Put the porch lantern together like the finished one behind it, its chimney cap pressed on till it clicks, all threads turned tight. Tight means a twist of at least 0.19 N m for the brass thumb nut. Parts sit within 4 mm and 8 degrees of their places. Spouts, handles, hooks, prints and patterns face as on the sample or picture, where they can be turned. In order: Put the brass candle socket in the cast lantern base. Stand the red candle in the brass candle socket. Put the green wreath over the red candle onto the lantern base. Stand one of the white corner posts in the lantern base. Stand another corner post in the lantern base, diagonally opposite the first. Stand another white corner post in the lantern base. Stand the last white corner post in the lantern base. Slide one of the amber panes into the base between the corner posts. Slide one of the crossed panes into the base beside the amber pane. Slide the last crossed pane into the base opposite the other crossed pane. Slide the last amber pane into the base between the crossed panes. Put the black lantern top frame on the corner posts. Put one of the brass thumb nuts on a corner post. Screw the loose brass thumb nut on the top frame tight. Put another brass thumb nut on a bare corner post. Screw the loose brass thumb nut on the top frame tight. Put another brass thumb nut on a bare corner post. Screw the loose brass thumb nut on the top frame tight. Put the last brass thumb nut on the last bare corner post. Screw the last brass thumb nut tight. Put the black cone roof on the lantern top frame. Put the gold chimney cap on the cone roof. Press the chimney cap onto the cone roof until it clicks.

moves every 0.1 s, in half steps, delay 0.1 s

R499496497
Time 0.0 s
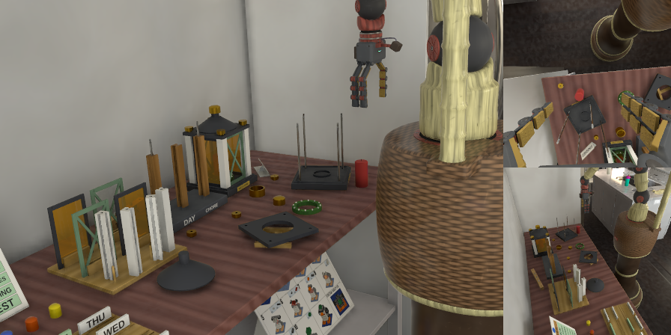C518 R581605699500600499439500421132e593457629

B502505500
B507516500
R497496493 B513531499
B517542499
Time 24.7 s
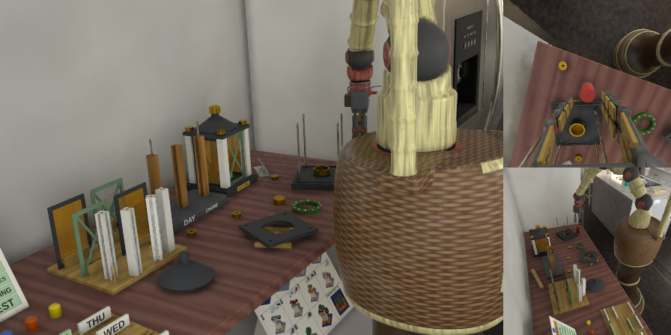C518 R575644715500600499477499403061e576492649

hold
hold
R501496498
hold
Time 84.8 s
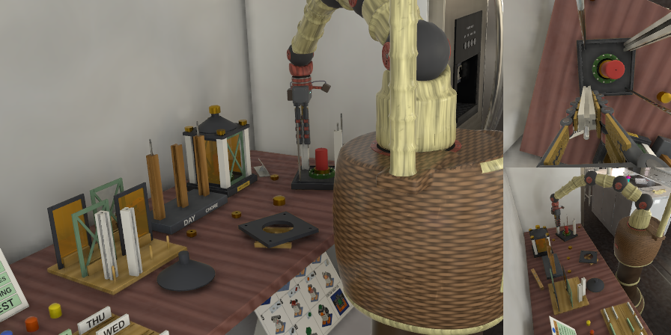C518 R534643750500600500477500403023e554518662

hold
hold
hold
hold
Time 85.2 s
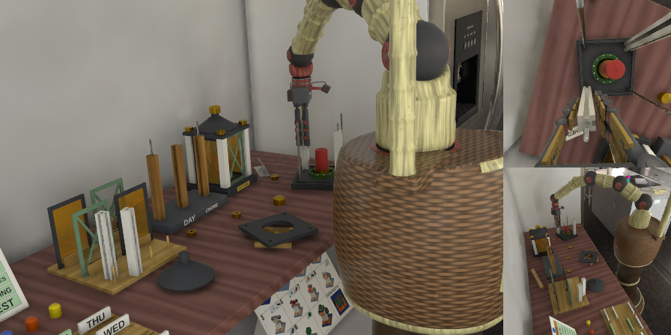C518 R534643750500600500477500403035e554518662

hold
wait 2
R499476497
R501454496
R501428496
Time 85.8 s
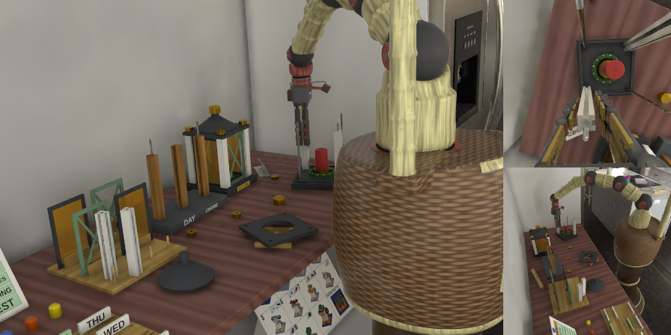C518 R534642750500600500477500403035e554517661

R502414494
R499404497
R497406493
R488412479
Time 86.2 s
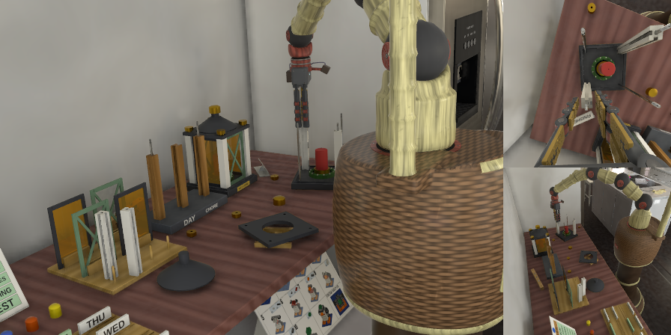C518 R534625750500600500477501403035e555506658

R475420459
R455450432500502500500
R439480412
R435496404498502499500
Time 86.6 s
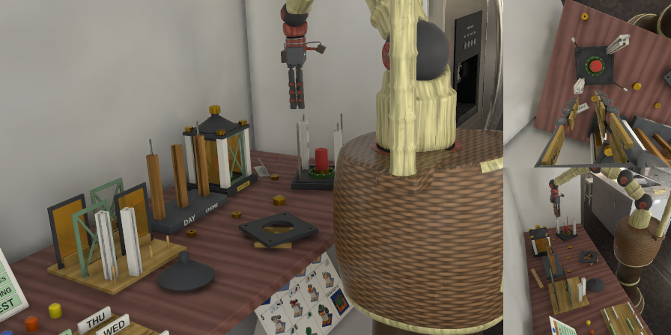C518 R529610743500600501476501403035e553492650

R436496407
R437498408497504501500
R438500406
R437500405499502502500
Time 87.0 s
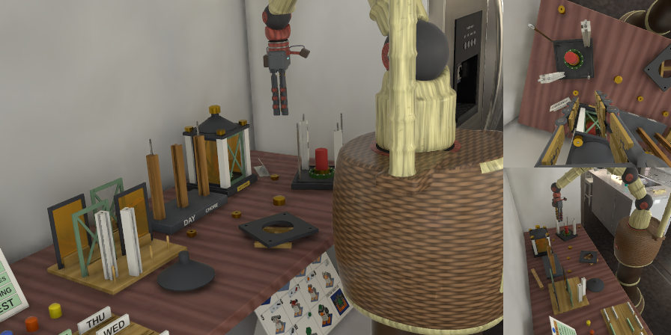C518 R515610722501600501475501403035e546482639

R437500405
R437502405499502502500
R436504407
R436504407497502501500
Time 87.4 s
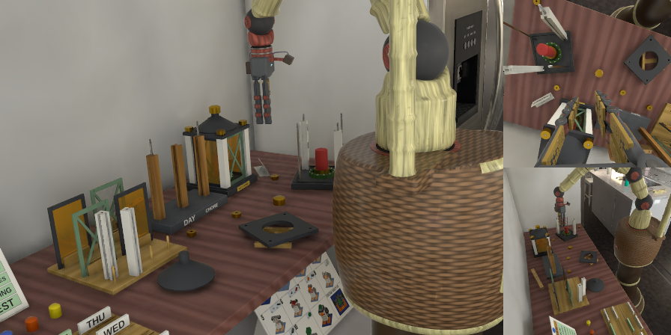C518 R501611702500600501473501404035e540476628

R436504407
R436504407500502500500
R436502407500502500500
R437502405499502502500
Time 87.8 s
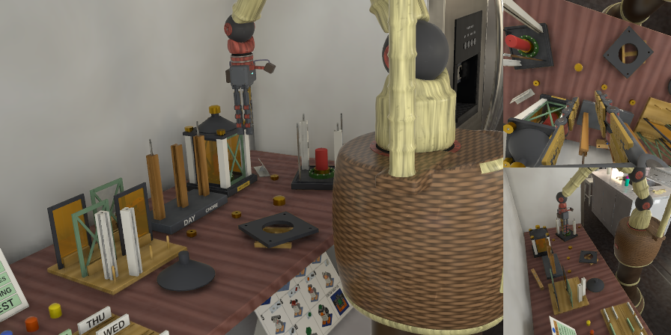C518 R487613683501600501472501404035e533472618

R438504406
R437504408499502502500
R437504408497504501500
R437506408
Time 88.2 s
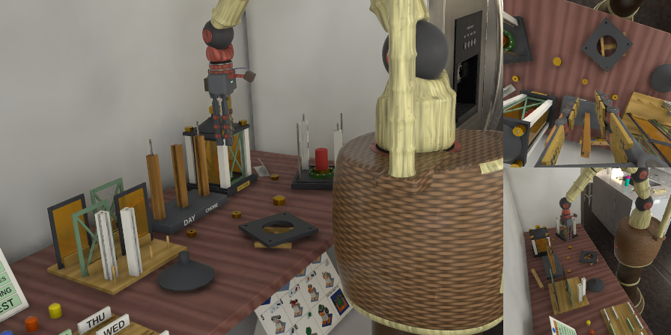C518 R473614662501600501470501405035e526470609

R436504410499502502500
R439504409
R439502409499502502500
R439502409
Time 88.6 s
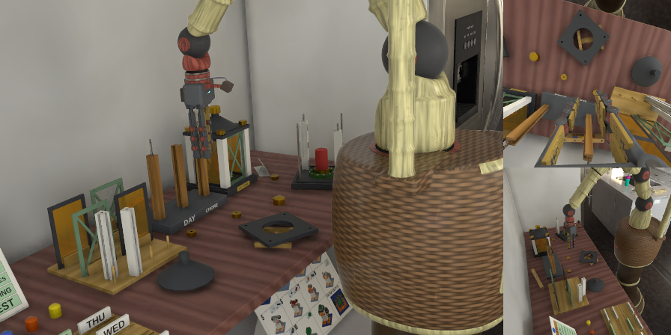C518 R459616642501600501468501405035e519470599

R438504411499502502500
R438504411
R438504411497502501500
R438504411
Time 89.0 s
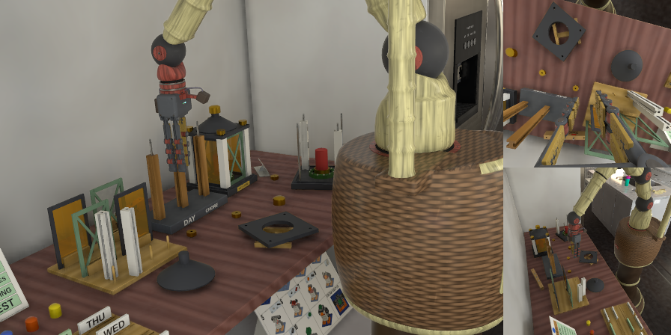C518 R445617622501600501467502406035e511472590

R438504411498502503500
R440504410
R440502410499502502500
R443502414
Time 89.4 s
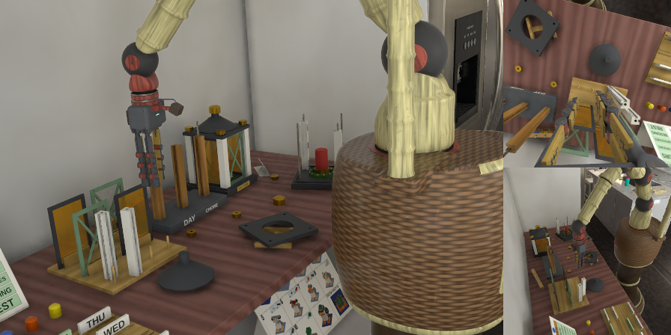C518 R431619602501600501466501406035e503475580

R445502421499502502500
R459502440
R476500461499502502500
R490496483
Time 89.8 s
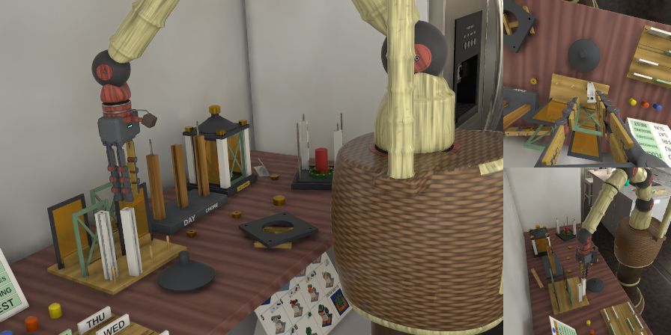C518 R419620585501600501464501407035e496480572

hold
hold
hold
hold
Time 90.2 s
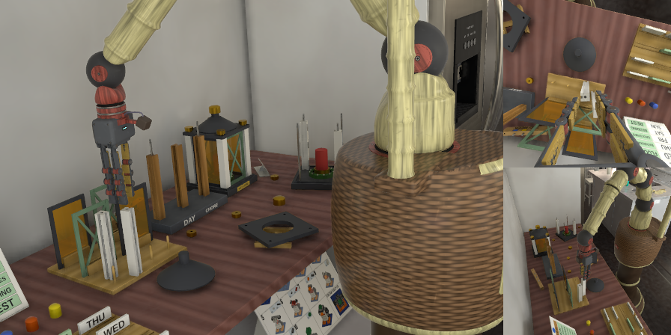C518 R417620583500600501464501407035e496480571

hold
R504498501
R507496505
R507496505
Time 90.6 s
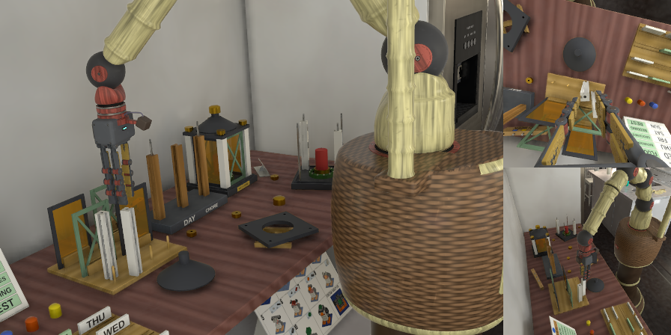C518 R417620583500600501464501407035e496480571

hold
hold
hold
hold
hold
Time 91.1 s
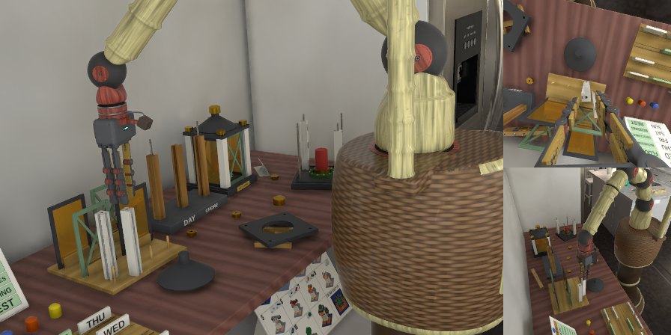C518 R417620584500600501464501407035e496480571

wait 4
R504496501
hold
hold
hold
R502514504
R501534506499502502500
R501554506
